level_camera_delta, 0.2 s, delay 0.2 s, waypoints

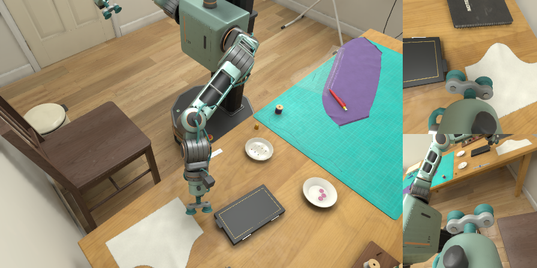R -339 534 1030, 65 52 -56, -71 15 -69, 40. L -5 775 330, 6 77 -64, -99 -5 -15, 40. Camera 841, 0 78 63, 100 0 0

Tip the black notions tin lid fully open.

R500499501500500500500 L496512488501492500500
